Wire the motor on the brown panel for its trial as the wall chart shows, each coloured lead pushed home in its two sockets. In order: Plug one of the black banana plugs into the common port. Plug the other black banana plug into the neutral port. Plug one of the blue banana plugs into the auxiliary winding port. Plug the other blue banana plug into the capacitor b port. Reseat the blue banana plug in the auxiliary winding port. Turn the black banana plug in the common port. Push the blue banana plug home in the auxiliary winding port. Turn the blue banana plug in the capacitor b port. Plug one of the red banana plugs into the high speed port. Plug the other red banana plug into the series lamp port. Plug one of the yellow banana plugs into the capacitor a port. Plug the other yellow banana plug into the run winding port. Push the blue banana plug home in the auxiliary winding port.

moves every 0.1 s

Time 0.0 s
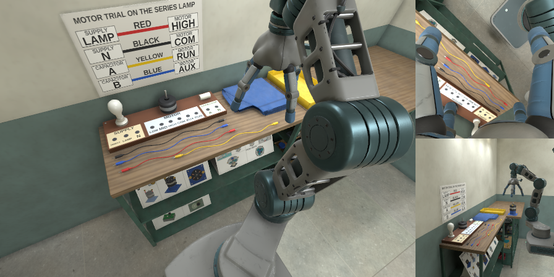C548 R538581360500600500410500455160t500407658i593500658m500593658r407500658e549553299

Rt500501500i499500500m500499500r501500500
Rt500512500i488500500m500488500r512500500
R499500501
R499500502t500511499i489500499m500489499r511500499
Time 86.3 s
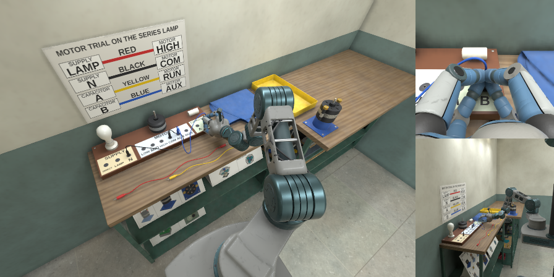C548 R498675440448527581570568522002t500492656i508500655m500513657r487500657e547595369

Rt500508494i487500491m500481488r518500489
Rt500497499i500500498m500495496r504500496
Rt500490502i510500502m500505500r495500500
R501500500t500489503i511500503m500506500r493500501
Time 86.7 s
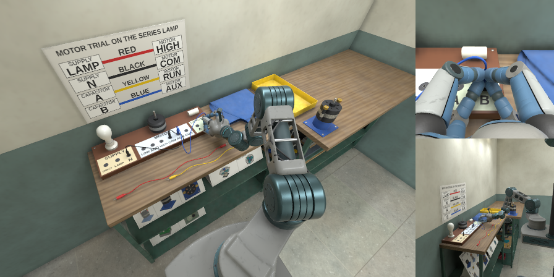C548 R498676440448528581570568522010t500486656i513500655m500515657r485500656e547595369

R500499500
hold
Rt500499500r499500500
R500500500500498500500t500496500i505500500m500505500r496500500
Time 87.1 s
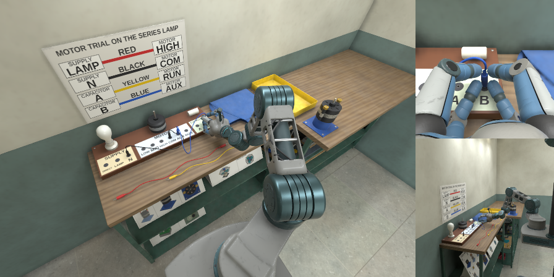C548 R498675440448528581570568522020t500480658i519500657m500519657r481500657e547594369

R500500501496493498500m500504500r496500500
R502499503492487495500r496500500
R502499505489480491500m500503501
R502498505487476487500
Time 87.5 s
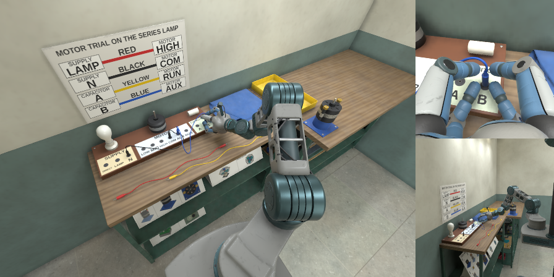C548 R498676441435542564571564530027t500477658i524500657m500523657r476500657e552591368

R502498505488474484500
R502498505489474483500
R501498505491474482500
R500498505493474480500
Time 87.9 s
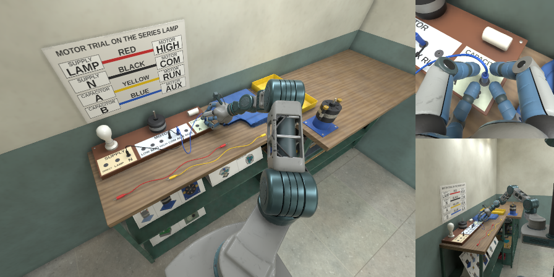C548 R498676442431566531571551548028t500477658i524500657m500524658r476500657e553590369

R498498505495474479500
R497498504498475478500
R497499503500475477500
R496499503502475477500e472513512
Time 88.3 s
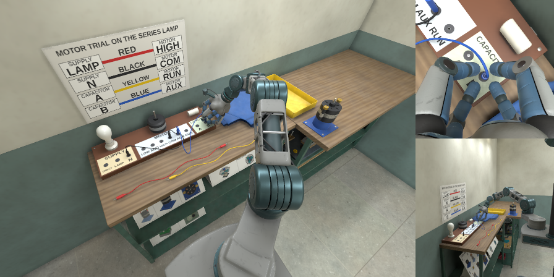C548 R498676443449586507562531572028t500477658i524500657m500524658r476500657e545594376

R495499502504476477500e471508508
R495499501506476477500e471502500
R494499500509476477500
R494499499510477478500
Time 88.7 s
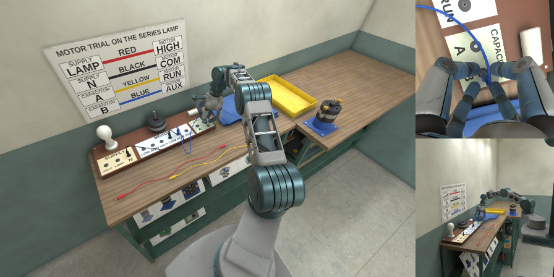C548 R497676443477597504539506592028t500477658i524500657m500524658r476500657e534596376

R496498498510481482500
R496499498509485486500
R498500499506491491500
hold
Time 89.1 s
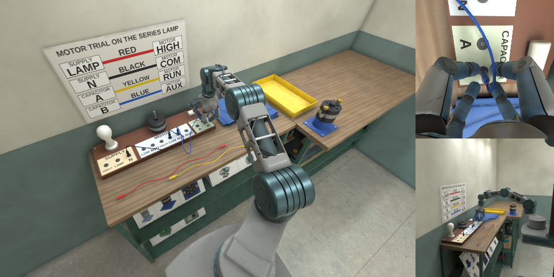C548 R497676443492599511521491597028t500477658i524500657m500524658r476500657e527595370

hold
hold
Rt500506500i495500500m500495500r505500500
hold
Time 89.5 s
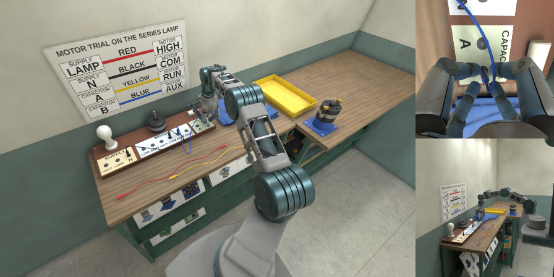C548 R496676443492599511521490597023t500480658i522500657m500522658r478500658e526594370

Rt500506500i495500500m500494500r505500500
Rt500506500i495500500m500494500r505500500
Rt500506500i495500500m500495500r505500500
Rt500506500i495500500m500494500r505500500
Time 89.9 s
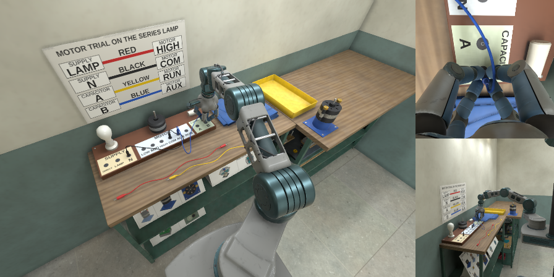C548 R496676443492599511521490597009t500487658i516500657m500515658r484500658e526594370

Ri495500500m500494500r505500500
Rt500500499i495500500m500499499r505500500
Rt500503498i498500499m500496498r501500499
Rt500512494i487500493m500484492r512500493
Rt500519489i476500484m500473483r524500484
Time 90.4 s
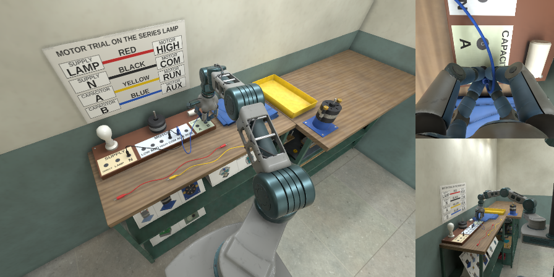C548 R496676443493599511521490597006t500489658i513500658m500514658r487500657e526594370

Rt500524486i469500478m500466477r531500478
R500500500501492499500t500523486
R500500500502478498500m500467477
R500500501503466496500t500522486
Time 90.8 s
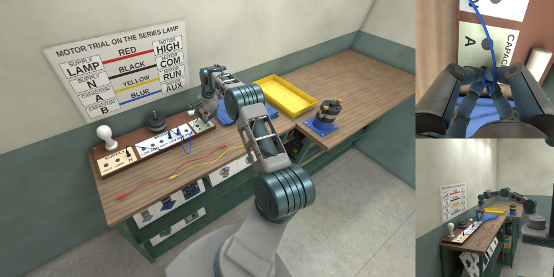C548 R496676442492599512500488599004t500489657i512500657m500513658r488500657e526594370

R500500501503458495500e501505499
R500501501503455494500
R501503501504453494500
R500505501504455495500
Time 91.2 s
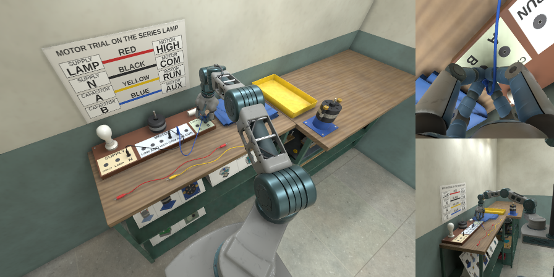C548 R496676443493599512438486577004t500489657i512500657m500513658r488500657e526596370

R500507500503460495500e501508499
R500509501502472496500
R500510501501487498500
R501511501
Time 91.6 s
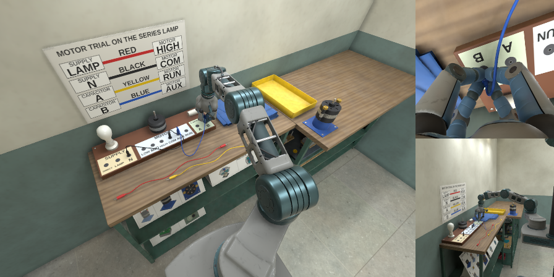C548 R496677443493599512415487552004t500490657i512500656m500513658r488500657e526597370

hold
hold
hold
R500506501
R500505501
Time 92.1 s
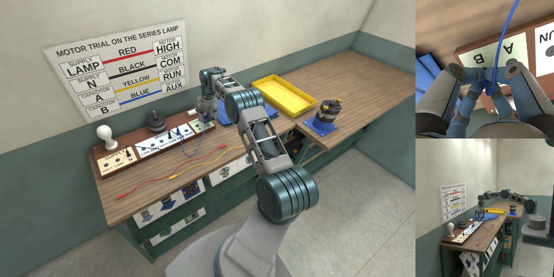C548 R496678443493599512415488552004t500490657i512500656m500513658r488500657e526598370

R500502501
R500501501t500520488i473500482m500470480r527500482
Rt500509494i486500491m500483489r515500491
Rt500497499i500500499m500499498r500500499
Rt500493500i506500501m500505500r494500501
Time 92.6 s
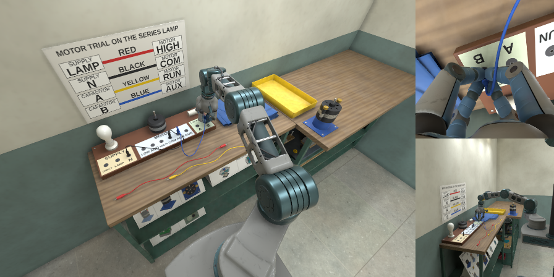C548 R496678442493599511415488552007t500488657i513500656m500514658r487500657e527598369

Rt500493501i506500501m500505500r494500501
R500501500500500500500i506500501m500505500r494500500
Rt500499500i502500500m500502500r498500500
hold
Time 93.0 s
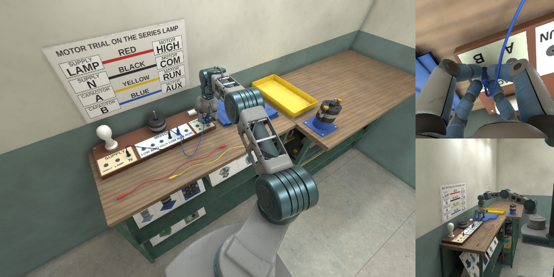C548 R496678443493599512416488552017t500482657i518500657m500518657r482500657e527598369

Ri499500500m500499500r501500500
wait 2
R501492499t500492500i508500500m500508500r492500500
R501483498
R501474496
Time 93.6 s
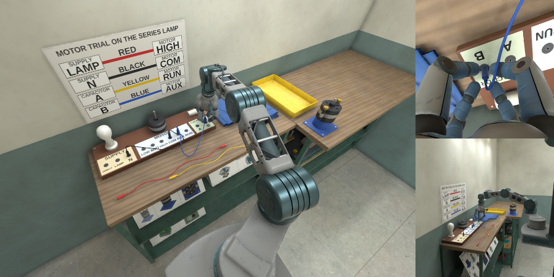C548 R497673442493599512416488552030t500475657i525500657m500524657r476500657e527596369

R500468495
R497463492500494500500t500499500
R493461489501487499500
R486464485501476497500e496487490
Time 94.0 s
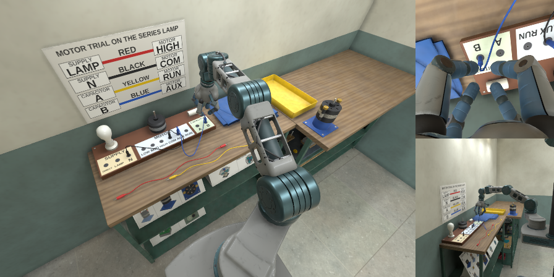C548 R495658438492599512409488541033t500474657i526500657m500526657r474500657e528588365

R478469483502467496500e492490490
R471478481503461495500e488493488
R466486479503459495500
R463495479503457495500
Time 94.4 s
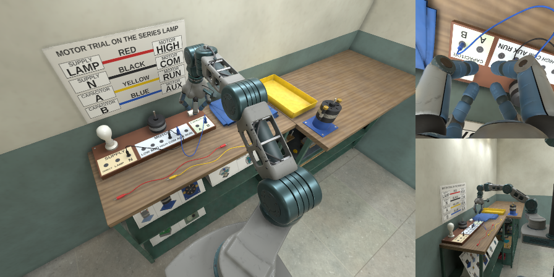C548 R482649430492599512401494484033t500474657i526500657m500526657r474500657e523585360

R462502480503455494500
R464511480503455494500
R466518482503456495500e483506494
R474523486503457495500e487510495
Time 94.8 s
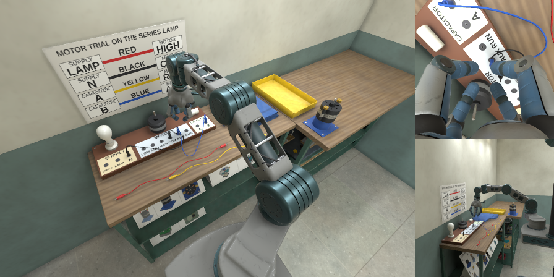C548 R467654422492599511432503427033t500474657i526500657m500526657r474500657e516585356

R482525491503459495500e490509497
R490522495503463496500e494507500
R496518497502468497500e499506500
R499510499502481498500e499504500
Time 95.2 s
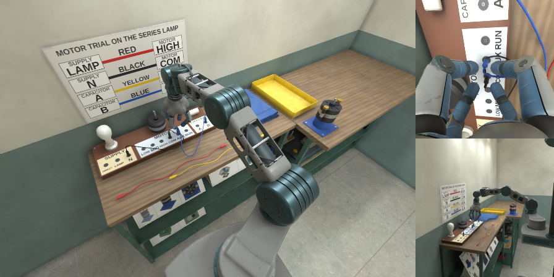C548 R464663419493599511476509403033t500474657i526500657m500526657r474500657e513588356

R500503500501493499500
hold
hold
hold
R500500500
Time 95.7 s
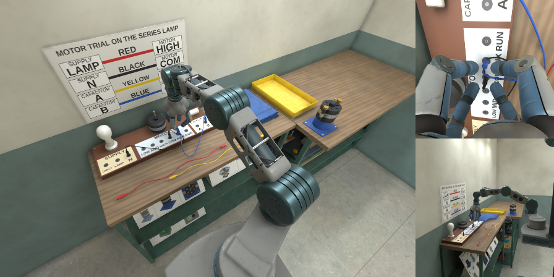C548 R464663420493599512479510403033t500474657i526500657m500526657r474500657e513589356

R500505500
R499515501
R499522502
R499523502
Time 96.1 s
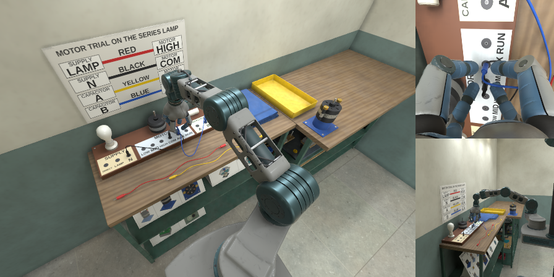C548 R463670420493599511479510403033t500474657i526500657m500526657r474500657e512591357

R499520502
R499517501
R499512501
R499508500
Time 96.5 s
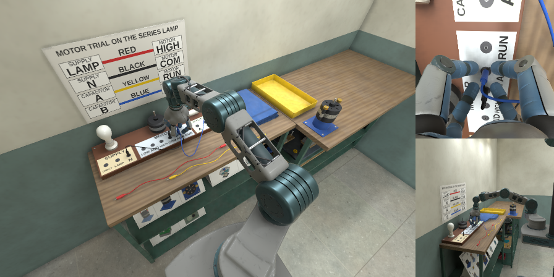C548 R463676421493599512478510403033t500474657i526500657m500526657r474500657e511594358

R500505500
hold
hold
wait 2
Rt500505500i495500500m500495500r505500500
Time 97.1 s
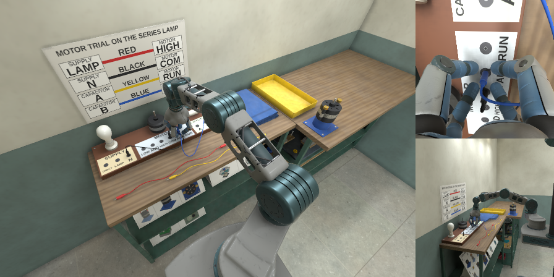C548 R463677421493599512478510403033t500474657i526500657m500526657r474500657e511594358

hold
Rt500505500i495500500m500495500r505500500
Rt500505500i495500500m500495500r505500500
Rt500505500i495500500m500495500r505500500
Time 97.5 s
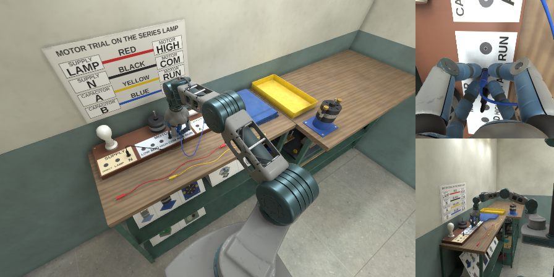C548 R463677421493599512478510403020t500481657i520500657m500520658r480500658e511594358

Rt500505500i495500500m500495500r505500500
Rt500505500i495500500m500495500r505500500
Rt500505500i495500500m500495500r505500500
Rt500505500i495500500m500495500r501500500
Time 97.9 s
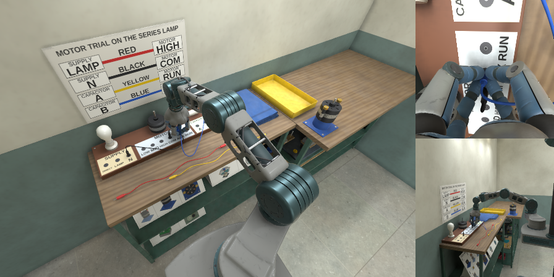C548 R463677421493599512478510403009t500486658i514500658m500515658r485500658e511594358

R500500500t500500499i495500500m500499500
Rt500502499i498500499m500497499r503500499
Rt500510495i487500493m500485492r516500492
Rt500516491i479500486m500476485r525500485
Rt500516491i478500486m500476485r525500485
hold
